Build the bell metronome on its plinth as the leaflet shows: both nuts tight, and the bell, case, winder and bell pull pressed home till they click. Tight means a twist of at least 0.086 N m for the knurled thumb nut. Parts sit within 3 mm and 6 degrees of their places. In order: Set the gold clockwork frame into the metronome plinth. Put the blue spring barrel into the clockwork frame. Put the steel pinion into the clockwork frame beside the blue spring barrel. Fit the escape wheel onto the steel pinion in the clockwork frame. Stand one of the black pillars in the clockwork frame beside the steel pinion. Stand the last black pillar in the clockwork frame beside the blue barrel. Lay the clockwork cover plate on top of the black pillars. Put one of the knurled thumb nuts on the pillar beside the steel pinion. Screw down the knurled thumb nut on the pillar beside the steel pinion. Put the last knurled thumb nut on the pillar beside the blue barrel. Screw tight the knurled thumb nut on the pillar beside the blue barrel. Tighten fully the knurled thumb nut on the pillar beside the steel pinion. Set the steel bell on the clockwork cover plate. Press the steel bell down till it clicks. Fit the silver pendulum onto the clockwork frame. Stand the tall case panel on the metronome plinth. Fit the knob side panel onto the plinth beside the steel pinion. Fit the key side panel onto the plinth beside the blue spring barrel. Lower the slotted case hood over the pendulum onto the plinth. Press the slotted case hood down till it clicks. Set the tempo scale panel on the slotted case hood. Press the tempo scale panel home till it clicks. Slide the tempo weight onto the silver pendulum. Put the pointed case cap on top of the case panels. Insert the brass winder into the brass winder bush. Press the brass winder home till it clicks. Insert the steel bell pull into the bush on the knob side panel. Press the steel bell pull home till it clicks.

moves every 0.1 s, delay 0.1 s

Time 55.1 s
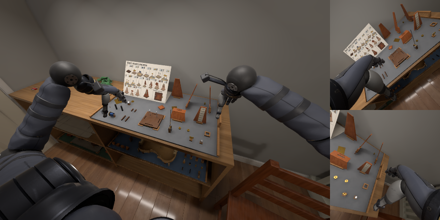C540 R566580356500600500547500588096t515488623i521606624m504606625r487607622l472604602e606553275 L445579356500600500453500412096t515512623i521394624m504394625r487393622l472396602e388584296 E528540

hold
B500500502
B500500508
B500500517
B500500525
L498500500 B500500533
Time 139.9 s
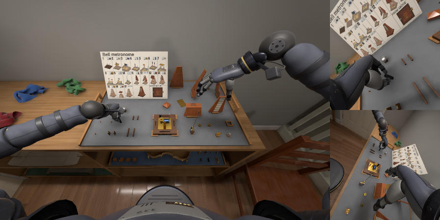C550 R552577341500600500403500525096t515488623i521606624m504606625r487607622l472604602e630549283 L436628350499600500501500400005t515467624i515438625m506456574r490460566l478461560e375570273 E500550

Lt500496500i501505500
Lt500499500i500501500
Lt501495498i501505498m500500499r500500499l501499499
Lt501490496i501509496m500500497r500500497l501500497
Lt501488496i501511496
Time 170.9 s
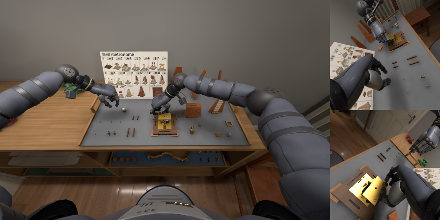C550 R495623353500600500405500469009t518529607i518564608m506543574r490540566l479539559e580563318 L434607355500600500404500473007t515469624i515437625m506456574r490460566l479461560e376559281 E500550

R498500499500451500500t500501500i500498500m500501500e444496507
R499499499500458499500t500500499i500498499
R500499499501473499500t500504498i501495498m500500499r500500498l500500499
R500500500501500499500t501508496i502491496m500500497r500500497l501500497
R501500501501525499500t501510495i502491495
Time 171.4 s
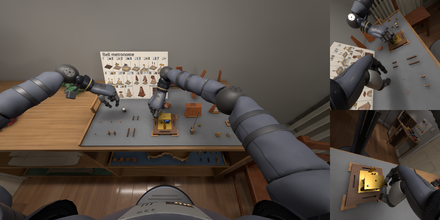C550 R495623352499600499453499412006t518531606i518560607m506544574r490540566l479539559e557564321 L435607355500600500404500473007t515469624i515437625m506456574r490460566l479461560e376559280 E500550

R502500501500542499500t500510496i501491496m500500497r500500497e547501498
R502500501500550499500t501510496m500500497r500500497l501500497
R502500501501553500500m500500497
R502500501501551500500m500500497r500500497e546487491
R502500501500544500500t502508496i502492496m500500497r500501497l500500498e532477494
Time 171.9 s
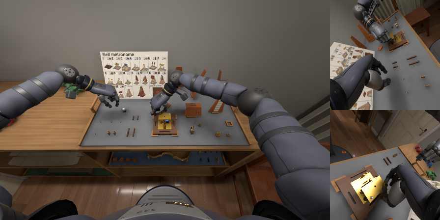C550 R495623353501600500407501465003t517533606i518559607m507544569r490540561l480539555e578564318 L434607355500600500404500473007t515469624i515437625m506456574r490460566l479461560e376559281 E500550

R502500501500537500500t501507497i501493497m500500497
R502500501501534500500t501505497i501494497m500500497r500501498l500501498
R501500500501532500500i500495497m500500497r499501498e506470500
R501500500501530501500t501504498i501495498m500501498l500501499
R501500499500529500500l500501499e499484501
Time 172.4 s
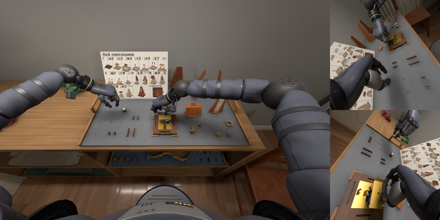C550 R495623353501600500406500533003t517533606i518559608m507544564r490541558l479540552e588551317 L434607355500600500404500473007t515469624i515437625m506456574r490460566l479461560e376559281 E500550

R501500499499530500500m500501499r500501499
R501501499500534500500l500501499
R501501499500539500500i501495498r500502499e491513503
R501500499500544500500t501503498
R501500499500550500500r500501500e471513508
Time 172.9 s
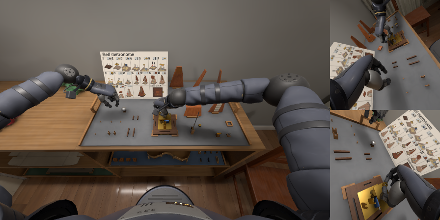C550 R496623353500600500447500585004t517533606i519559608m507545563r490543556l478541551e584552318 L434607355500600500404500473007t515469624i515437625m506456574r490460566l479461560e376559281 E500550

R500500499500554500500i500496498
R500500498500555499500m500500501e456514508
R500500498500555499500l500500501
R500500498500555499500r500499501e450514503
R500500498499555499500m500500501e452513500
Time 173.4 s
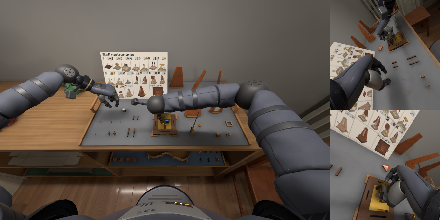C550 R496623352499600501532500595004t518533606i518559608m507545563r490543556l478541551e568558321 L434607355500600500404500473007t515469624i515437625m506456574r490460566l479461560e376559281 E500550

R499500498499555499500e453507498
R499500498499551499500t500502499i500498499
R499500498499543499500t500501500i500499500r500501499e467507495
R499500498499530500500t500498500i500501500m500500499e477501497
R500500499499514500500t501497501i500503500
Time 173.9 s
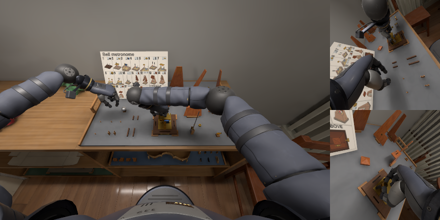C550 R496623352500600501597500525004t517533607i518559608m506545564r490543557l478541552e545563320 L435607355500600500404500473007t515469624i515437625m506456574r490460566l479461560e376558280 E500550

Rt501496500i500503500
Rt500497500
R500500499500500500500t500499500i500502500m500499504r500498503l500500502
Rm500498507r500499504l501497503
R500500500t500501500m500498508r500498506l501497504
